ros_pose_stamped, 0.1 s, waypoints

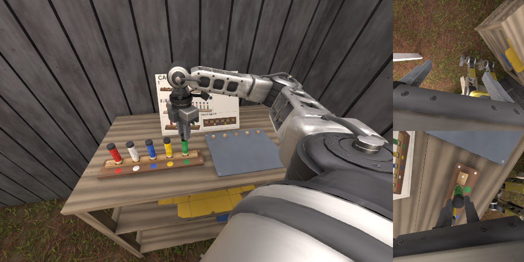R 402 -284 126, 0 0 -100, -100 3 0, 24. L 340 331 318, 0 0 -100, 0 -100 0, 110. Base. Head -44 38. Camera 102 -60 435, 57 -54 -62, -69 -72 0
right_pose: {position: {x: 0.4019, y: -0.2844, z: 0.1263}, orientation: {x: 0.696, y: -0.718, z: 0.001, w: 0.000}}
right_gripper: {position: 0.0243}
left_pose: {position: {x: 0.3400, y: 0.3309, z: 0.3185}, orientation: {x: 1.000, y: 0.000, z: 0.000, w: 0.000}}
left_gripper: {position: 0.1100}
base: {forward: 0.0000, left: 0.0000, turn_left: 0.000}
head: {pan: -0.766, tilt: 0.669}

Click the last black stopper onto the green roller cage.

right_pose: {position: {x: 0.4019, y: -0.2844, z: 0.1193}, orientation: {x: 0.698, y: -0.716, z: 0.001, w: 0.002}}
right_gripper: {position: 0.0003}
left_pose: {position: {x: 0.3402, y: 0.3310, z: 0.3188}, orientation: {x: 1.000, y: 0.000, z: 0.000, w: 0.000}}
base: {forward: -0.0001, left: 0.0000, turn_left: 0.000}
head: {pan: -0.764, tilt: 0.669}
